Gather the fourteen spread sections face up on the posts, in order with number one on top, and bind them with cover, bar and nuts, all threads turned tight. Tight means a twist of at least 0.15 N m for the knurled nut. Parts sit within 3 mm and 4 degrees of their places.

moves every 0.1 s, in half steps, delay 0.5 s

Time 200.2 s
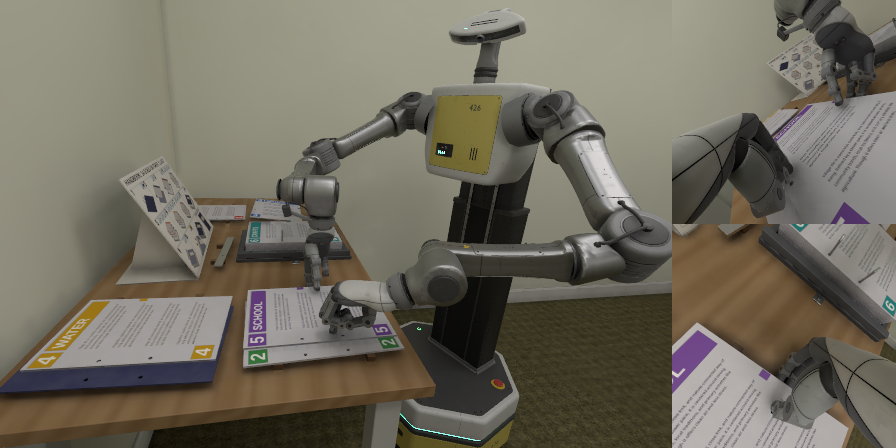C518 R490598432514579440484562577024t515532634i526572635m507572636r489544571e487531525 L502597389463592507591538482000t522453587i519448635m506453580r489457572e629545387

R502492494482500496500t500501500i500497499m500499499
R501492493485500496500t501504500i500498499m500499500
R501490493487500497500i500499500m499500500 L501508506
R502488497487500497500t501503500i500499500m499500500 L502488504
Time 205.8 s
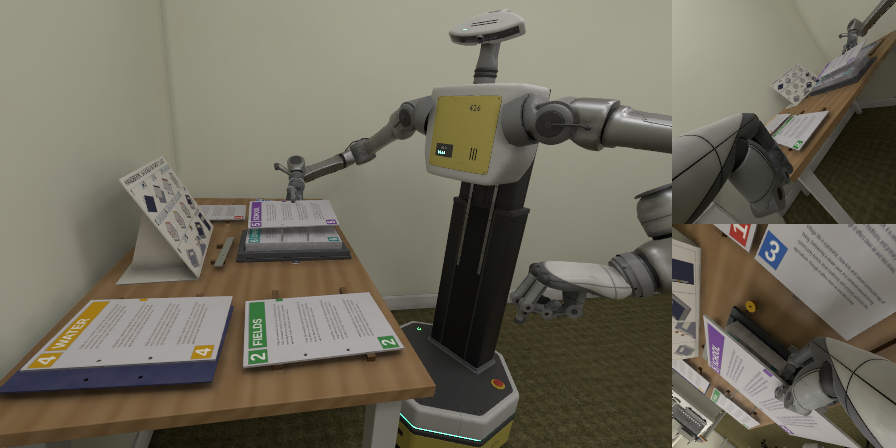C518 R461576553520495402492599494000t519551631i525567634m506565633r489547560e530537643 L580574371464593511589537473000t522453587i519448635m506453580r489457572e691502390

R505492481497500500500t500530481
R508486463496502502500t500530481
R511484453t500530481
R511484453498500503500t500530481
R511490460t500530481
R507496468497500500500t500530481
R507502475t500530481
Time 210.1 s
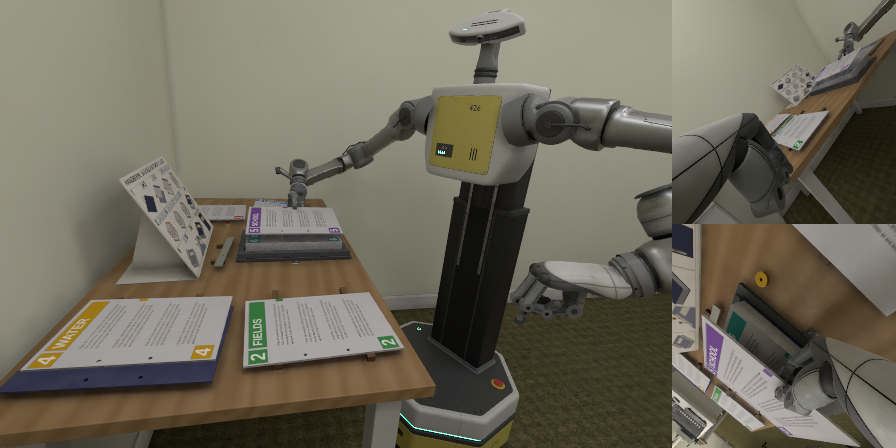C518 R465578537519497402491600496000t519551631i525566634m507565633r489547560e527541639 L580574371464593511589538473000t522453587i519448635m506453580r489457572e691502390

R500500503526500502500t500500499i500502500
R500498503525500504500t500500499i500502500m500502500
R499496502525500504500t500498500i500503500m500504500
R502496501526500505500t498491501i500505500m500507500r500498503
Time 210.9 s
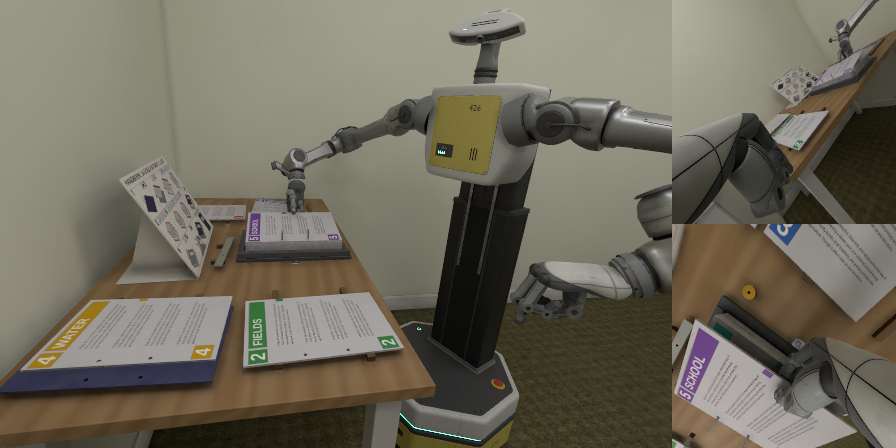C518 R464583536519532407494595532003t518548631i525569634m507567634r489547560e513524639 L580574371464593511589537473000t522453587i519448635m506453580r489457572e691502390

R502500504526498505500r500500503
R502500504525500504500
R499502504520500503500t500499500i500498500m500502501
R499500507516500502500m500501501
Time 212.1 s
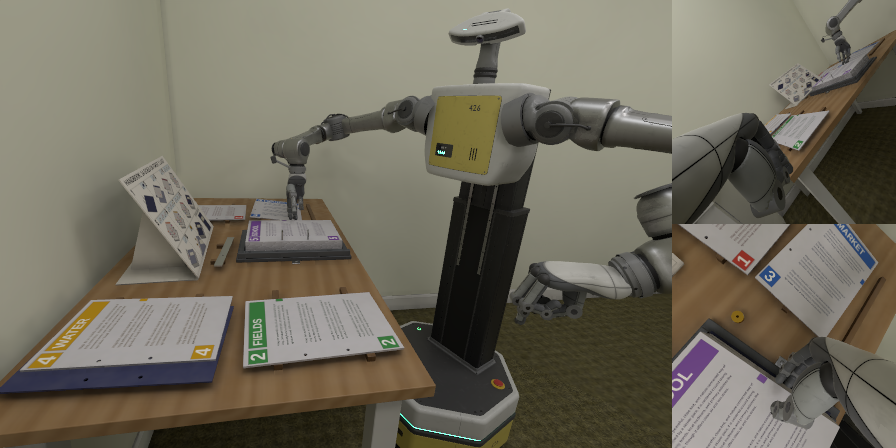C518 R463584541514572432487569571028t515531634i526573636m507577636r489544571e498511630 L580574371464593511589537473000t522453587i519448635m506453580r489457572e691502390

R518478451496504499500m500499500
R511492473496502499500
R505496494
hold
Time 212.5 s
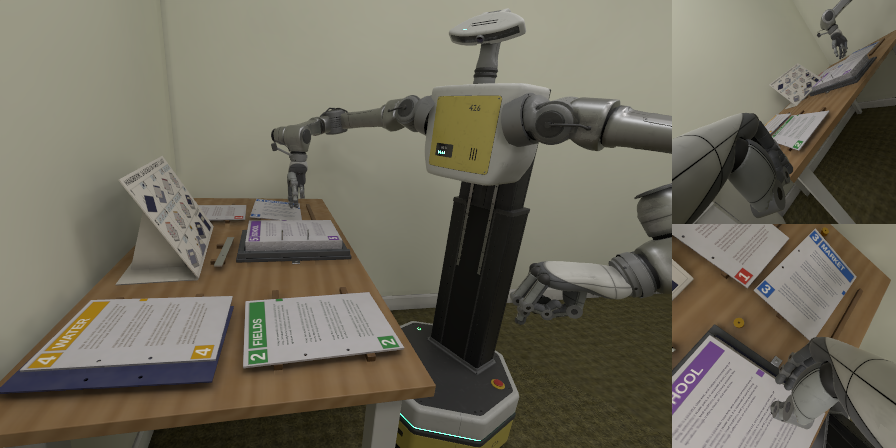C518 R464572538513576436487565575025t515531634i526571636m507572636r489544571e496505629 L580574371464593511589538473000t522453587i519448635m506453580r489457572e691502390

hold
hold
hold
hold
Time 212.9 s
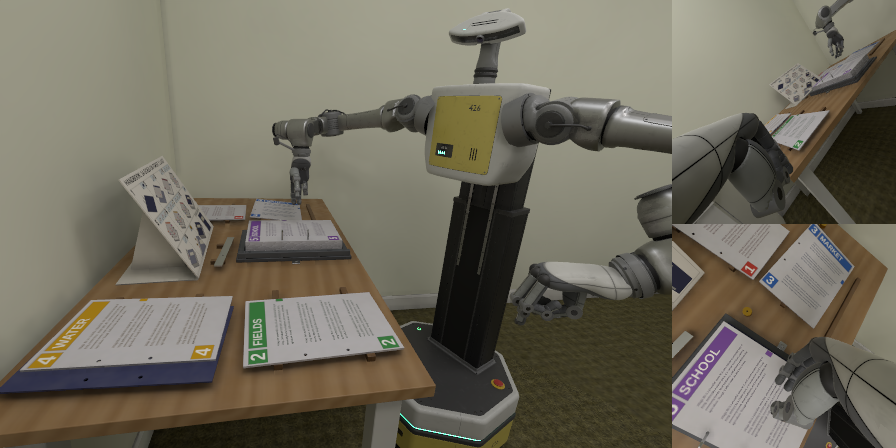C518 R467568530511574434490567573023t515531634i526570636m507570636r489544571e492507624 L580574370464593511589537473000t522453587i519448635m506453580r489457572e691502390

B502502499
B508506493
B516513484
B525520476
B534525470
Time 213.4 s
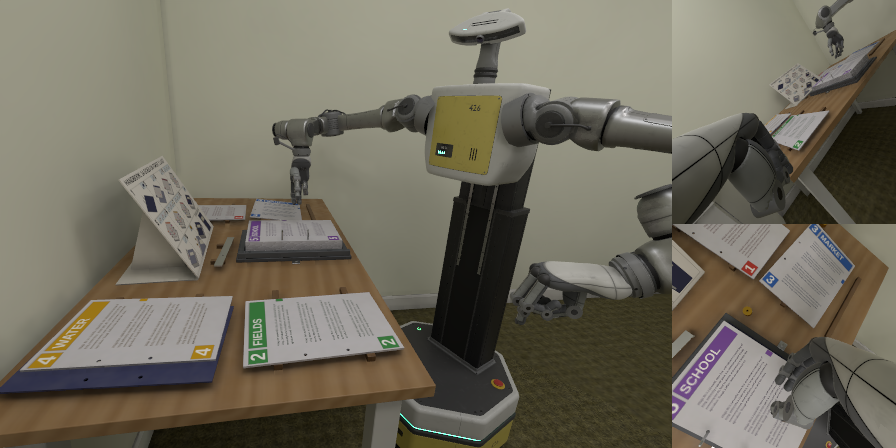C518 R467567530511574433490568573023t515531634i526570636m507570636r489544571e492507624 L580574371464593511589538473000t522453587i519448635m506453580r489457572e691502390

B541530464
B546534458
B549536454
B552538452
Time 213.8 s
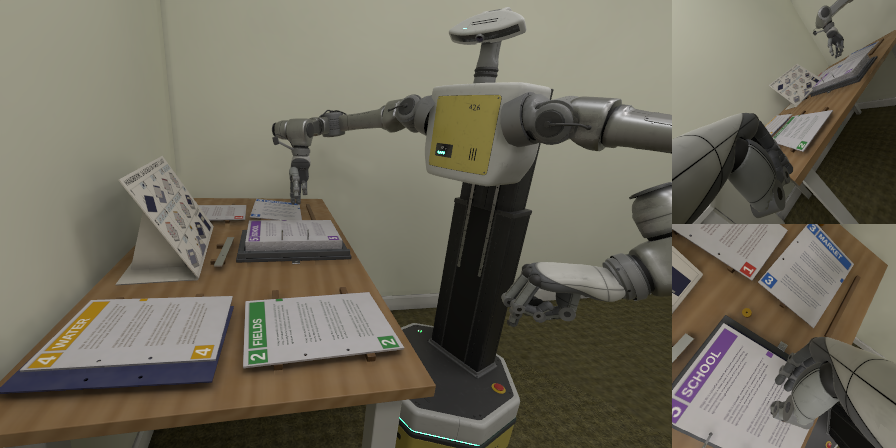C518 R465567529509573433492568573023t515531634i526570636m507570636r489544571e493507623 L574574367464593512588537470000t522453587i519448635m506453580r489457572e687502384

B554539451
B553538452
B550537454
B546534457
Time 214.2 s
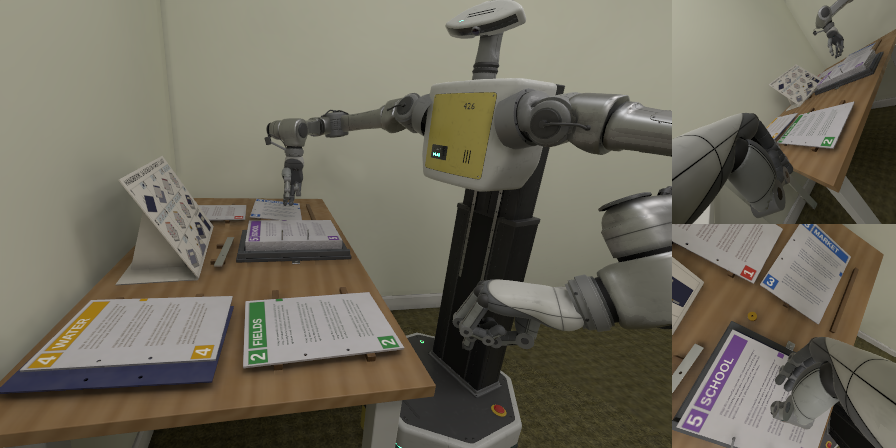C518 R458568525501574432501568574023t515531634i526570636m507570636r489544571e497507616 L547574350466593516584538460000t522453587i519448635m506453580r489457572e664502357

B541530462
B535526468
B527521475
B518514483
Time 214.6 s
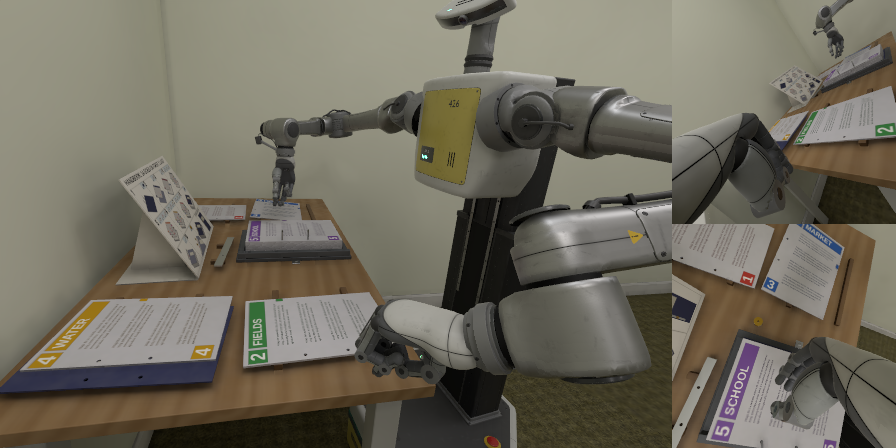C518 R449567521491574433511567573023t515531634i526570636m507570636r489544571e501507606 L512574336469593521577538448000t522453587i519448635m506453580r489457572e628502326

B509507492
hold
hold
hold
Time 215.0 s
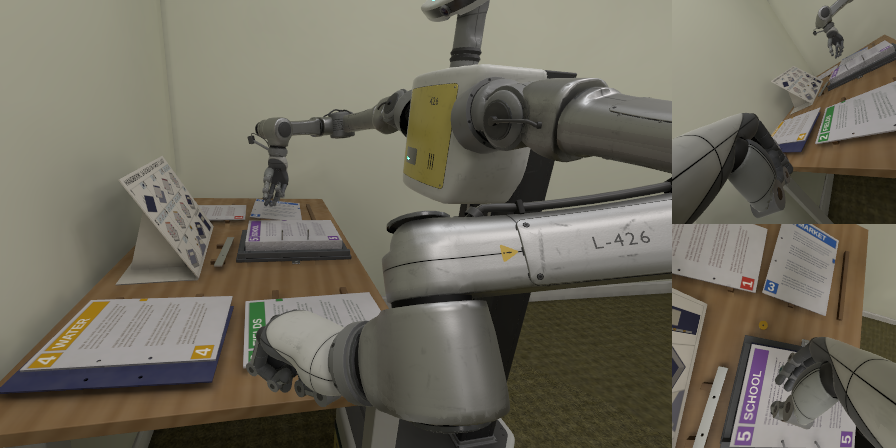C518 R443568520484574434519568571023t515531634i526570636m507570636r489544571e504507598 L484574329472593524571537440000t522453587i519448635m506453580r489457572e597502305

hold
hold
hold
hold
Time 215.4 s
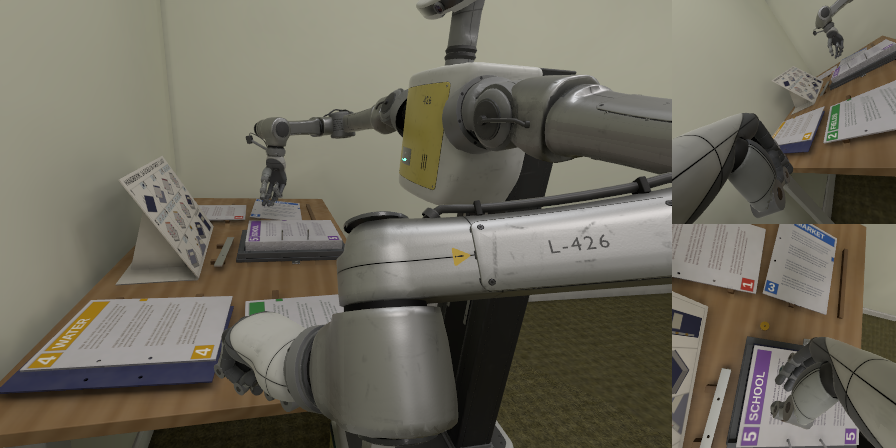C518 R441567520482574435521568571023t515531634i526570636m507570636r489544571e504507595 L479574328472593525569538439000t522453587i519448635m506453580r489457572e588502299

R501498498 L500496503
R494500475503498500500 L487496510
R488504447503496500500 L472496519500498500500
R479506423504492498500 L458496525
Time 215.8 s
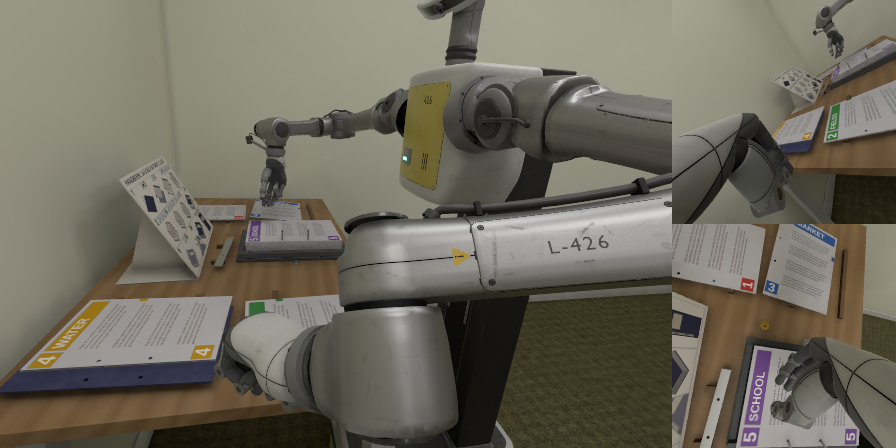C518 R441568519482574435521568571023t515531634i526570636m507570636r489544571e504507595 L479574327472593525570537439000t522453587i519448635m506453580r489457572e588502299

R475506409506492499500 L448492531500498500500
R472506402506492499500 L443492537
R475506399506490499500 L441494540499496502500
R475506402506490499500 L440494542
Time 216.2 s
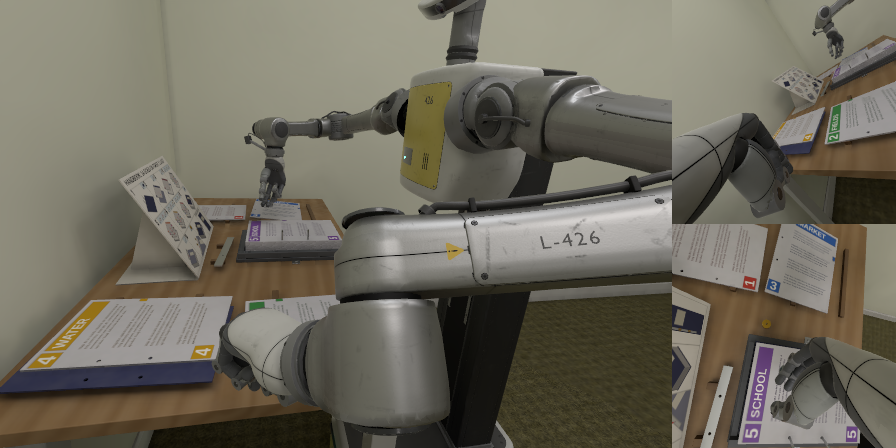C518 R440568516483574435520567572023t515531634i526570636m507570636r489544571e501509594 L477574329472593525570537439000t522453587i519448635m506453580r489457572e587502299

R473506401506492499500 L441496543499496502500e437506499
R472508402504492501500 L441500543
R472508402504492501500 L441500543499496502500
R472508402503492500500 L441504543
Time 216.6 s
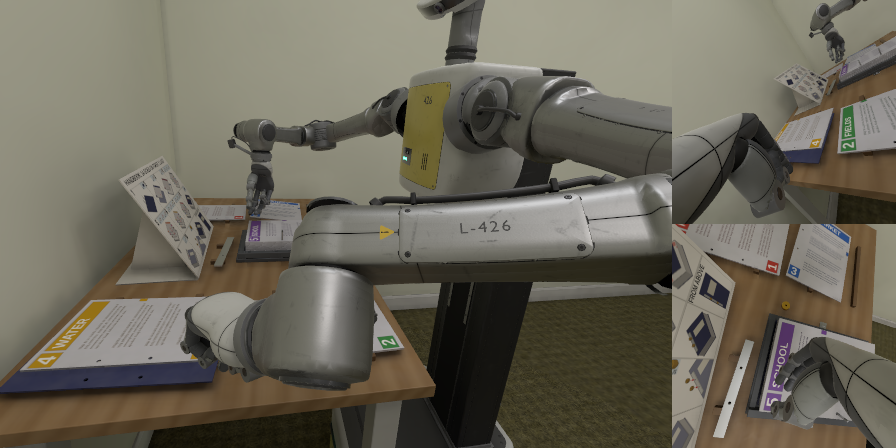C518 R434570496488577437516564575023t515531634i526570636m507570636r489544571e485518580 L465573336472593525571537440000t522453587i519448635m506453580r489457572e577504298

R471508404502492501500 L441506543
R473512405502492501500 L441510543500496500500
R470512405503492502500e469506397 L443512544
R470514405503492502500 L443516544499496502500
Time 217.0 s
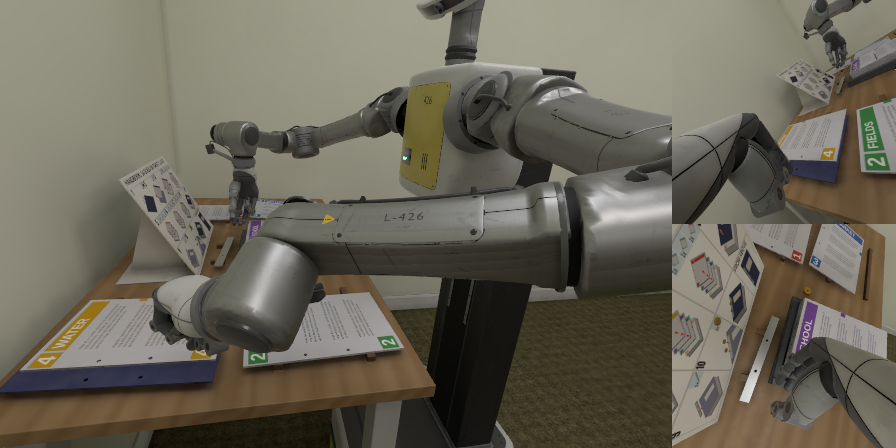C518 R428572474493580440511560579023t515531634i526570636m507570636r489544571e470523560 L451573345472593523572537441000t522453587i519448635m506453580r489457572e564506298

R471518407502494501500 L446522544
R470520408502494501500 L450528542499496502500
R469526410502494501500 L452536539
R472534415500494503500 L460542532
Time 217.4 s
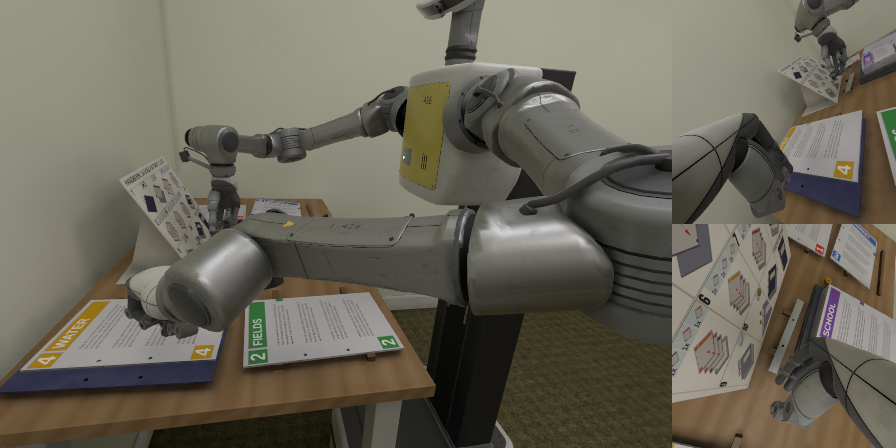C518 R422575452498581442506558581023t515531634i526570636m507570636r489544571e460524539 L438575354472593523574536443000t522453587i519448635m506453580r489457572e552513301

R474540426500494503500 L470546525499498502500
R481544450 L485542516
R489542471498498503500 L493532509
R496524489 L498516506
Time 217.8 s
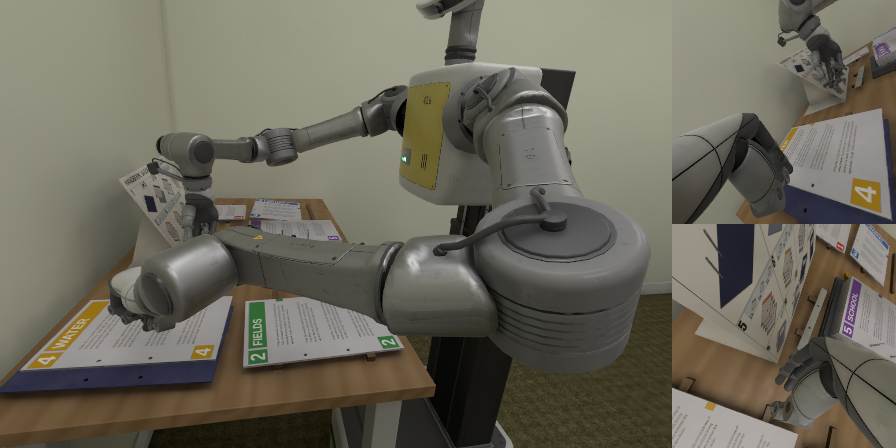C518 R415579431501583444502556583023t515531634i526570636m507570636r489544571e455524515 L426581363472593522575536444000t522453587i519448635m506453580r489457572e540524307

hold
hold
hold
R500500503
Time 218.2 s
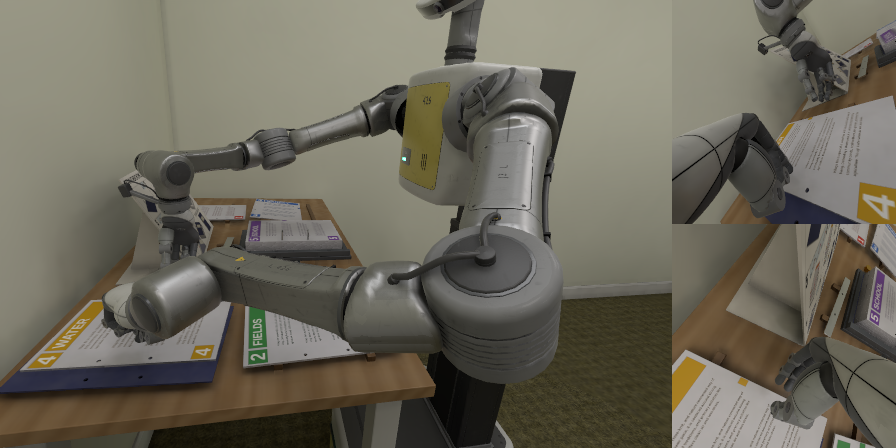C518 R410588416504583445499555583023t515531634i526570636m507570636r489544571e455523495 L420591367471593522575536444000t522453587i519448635m506453580r489457572e534533313

hold
hold
hold
hold
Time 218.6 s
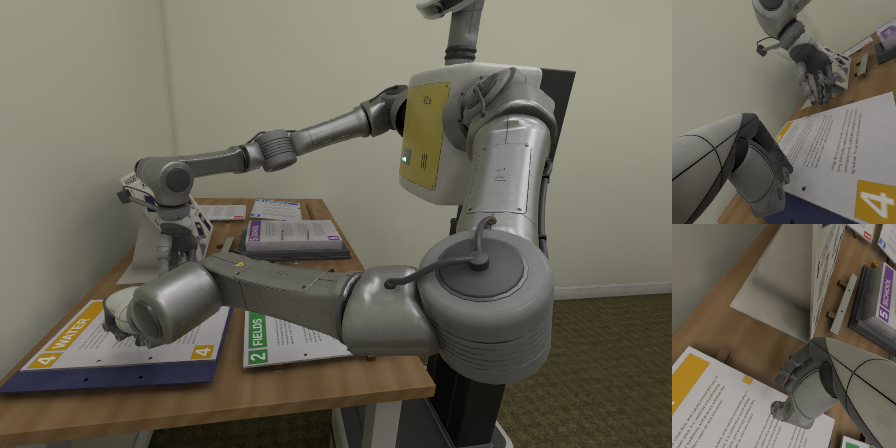C518 R409590415503583444498556583023t515531634i526570636m507570636r489544571e456524493 L419592367471593521575536444000t522453587i519448635m506453580r489457572e533534314

L502498504
R502496504 L501496506
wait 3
R502514501 L503506502
R503530500 L502514504
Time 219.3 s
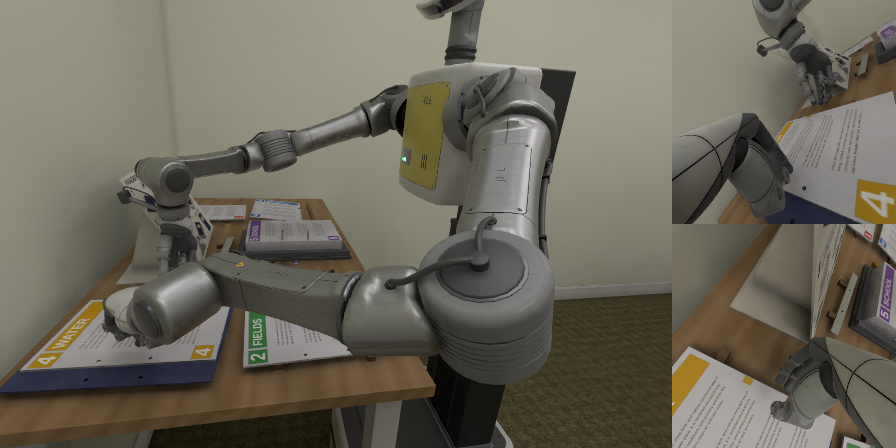C518 R409591415503583444498556583023t515531634i526570636m507570636r489544571e456524493 L419592367471593521575536444000t522453587i519448635m506453580r489457572e533534314

R502536497 L502518504
R502532497500500500500 L503518502
R503520492 L503516502
R505506487 L502514504
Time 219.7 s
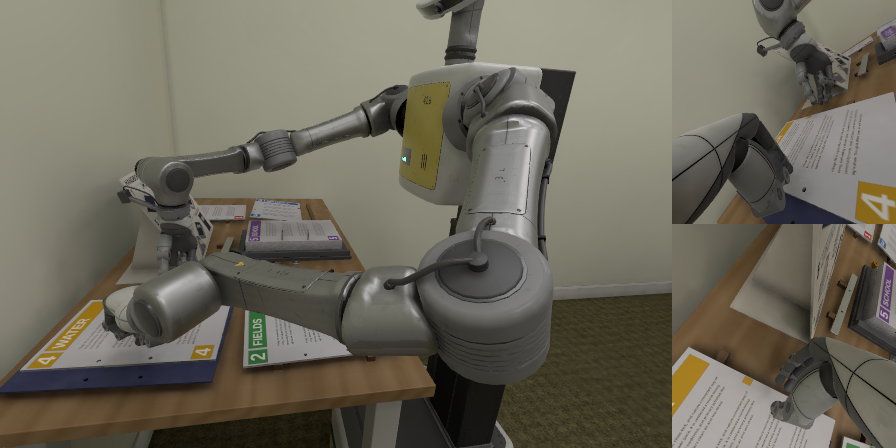C518 R409591415503583444498556583023t515531634i526570636m507570636r489544571e456524493 L419592368471593521575536444000t522453587i519448635m506453580r489457572e533534314

R504498488494500501500
R503494492490500500500
R501492498487500500500
R502488501482500501500m500499499
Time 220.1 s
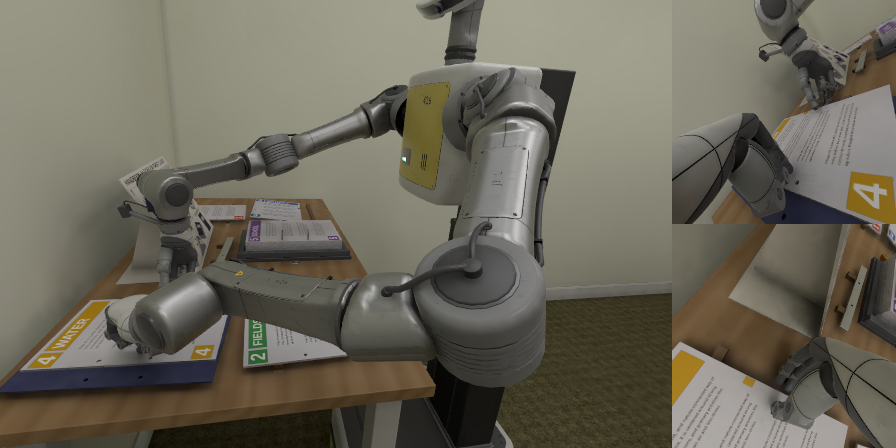C518 R409599414503583444498556583023t515531634i526570636m507570636r489544571e458527490 L419597368471593521575536444000t522453587i519448635m506453580r489457572e533536315

R502486501479500501500e504524534 Li500499500
R502488501479500501500i500498499m500497499 L503508502
R503490500478500498500i499497499
R503490500478500498500
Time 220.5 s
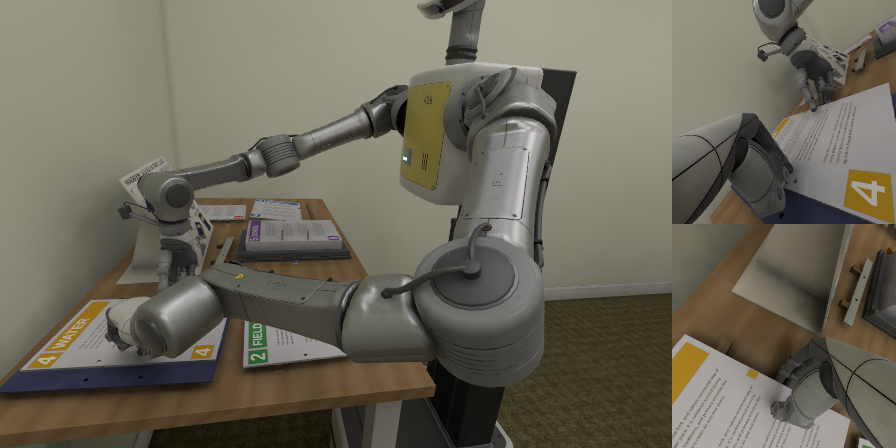C518 R410598412503580441498560580024t515531634i526571636m507572636r489544571e458527489 L419597368470593522575537444000t522453587i519449634m506453580r489457572e533537315

R504492498482500501500
R505490494484500501500t500501500i500499500 Li499497501
R503486490487500500500t501505500m500499500
R504480488490500503500i500499500 L503506502
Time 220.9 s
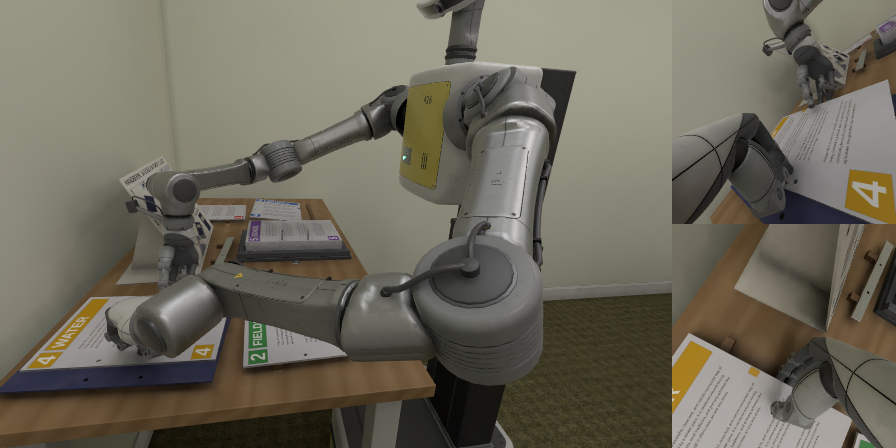C518 R410596411503571429497571571025t515531634i526572636m507572636r489544571e459532497 L419597368470593522575537445000t522453587i519450634m506453580r489457572e533536316

R504472488t501504500i500499500 L503490502i499496501
R504464488500500503500t501504500 L506466502
R504460488505500504500t501504500 L514436498i500497501
R506458489 L526418492i500498501
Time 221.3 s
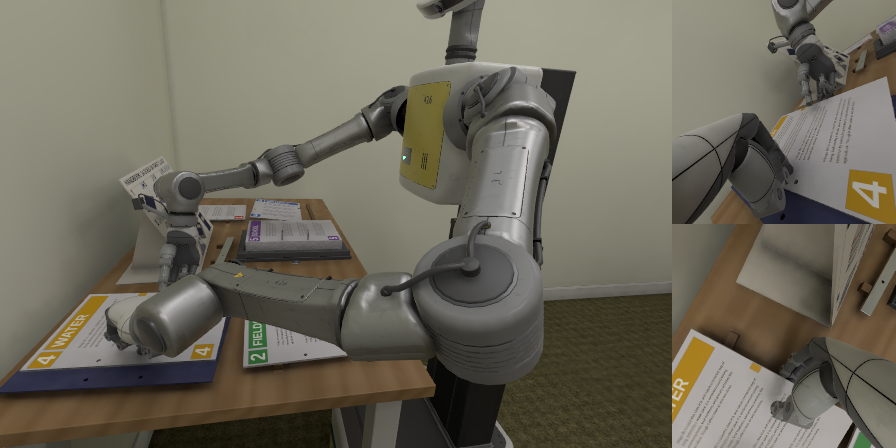C518 R410594409503561421498579561024t515532634i526572636m507571636r489544571e460536502 L419597368470593522575537445000t522453587i519450634m506453580r489457572e533536315

R507458488503498502500t501503500 L548422484500502500500i500499500
R504458488503498502500t500503500 L567434479500504500500
R505460487505498504500t500503500 L582452473502506501500
R505462484t500503500 L591466472503506500500i500502500
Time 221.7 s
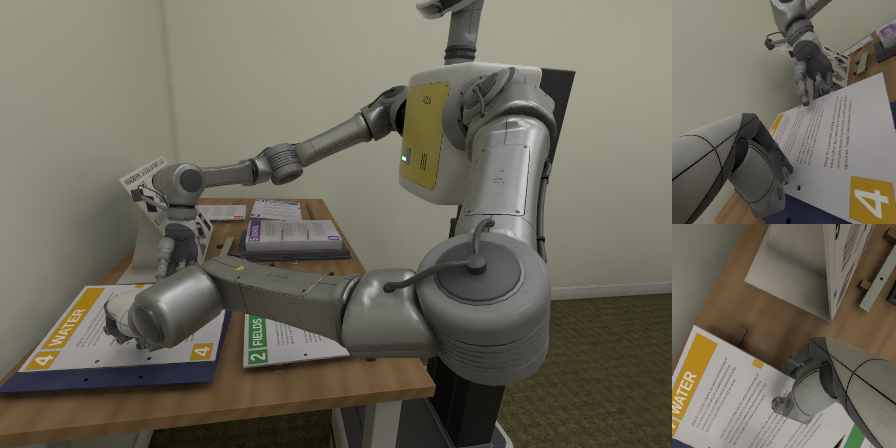C518 R410588406501560420496580559018t516538634i526572636m507572636r489544571e460535503 L420592368471593521575536444000t522453587i519449634m506453580r489457572e533535314

R506462482502498504500t500503500 L595478473503506500500
R505462481502498504500t500503500 L595488475500508500500i500501500
R506464479503500502500t500503499i500496499m500496499 L598496478501508498500i500499500
R507466478505500504500t501515493i499490497m499490496r500500498 L594504480501506498500
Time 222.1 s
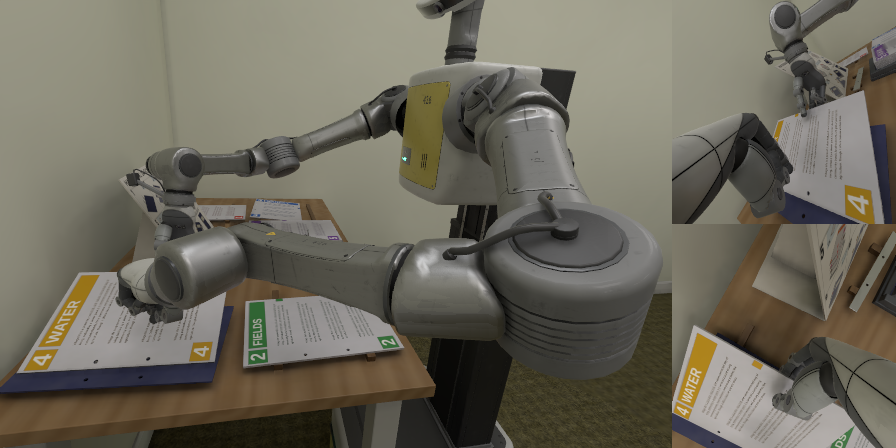C518 R411579403501562422494578562014t517542634i526572636m507572636r489544571e457529501 L431576363470593521574536443000t522453587i519448634m506453580r489457572e542525307

R507468475505498504500t503528485i498483494m499484492r500500497 L577506486501504498500
R507468475503498502500t504532480i497481493m499482491r500500497 L557506491501504498500i500498501
R506468477503498502500t503530481r500500497e501482466 L530504498
R506464479503498502500t503529482r500500497 L510500503
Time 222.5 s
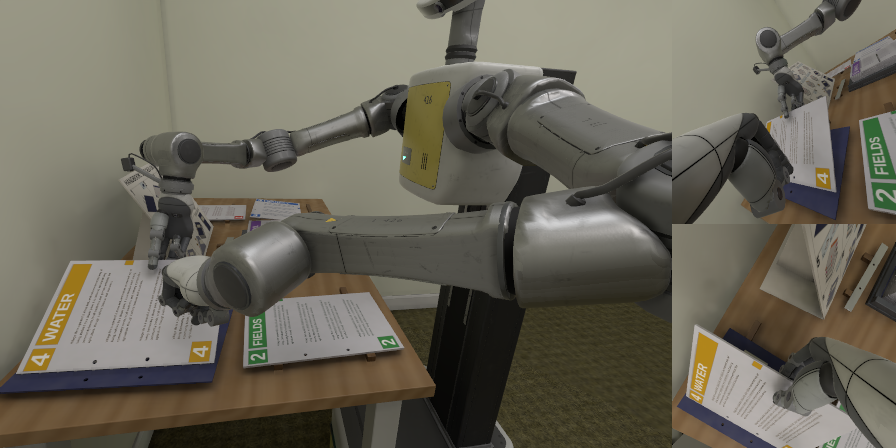C518 R412571399500564423491577563010t518545634i526572636m507571636r489544571e456524497 L451572357471593523571537440000t522453587i519449634m506453580r489457572e559510299

R508460486502498501500t503529482r500500497
R511452499499498502500t503529482r500501497
R522446524494496501500t503530482i498481493r500501497 L502498504
R528444552490492500500t503530481m499485493r500501497
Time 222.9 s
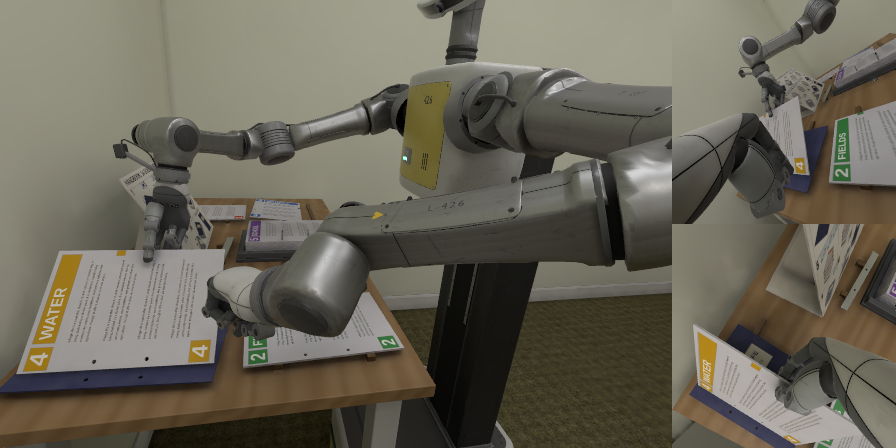C518 R413566394500566425489575566000t519552631i525566634m507566634r489544568e455519491 L465574353471593525569538438000t522453587i519451634m506453580r489457572e570498297

R537456577486490499500t503530481
R543468592484488498500t503530481r500501498
R545480598482488496500t503530482m498485493e511542610
R544488600484490495500t503530482r500501499e521546610
